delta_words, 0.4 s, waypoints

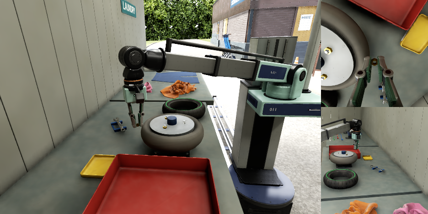R -94 286 601, 0 100 0, -94 0 -34, 12. Base. Camera 429, -1 36 93, 100 3 0

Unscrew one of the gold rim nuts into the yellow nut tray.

R left 119 down 39 near 32 cw 22 close 12 B500500500
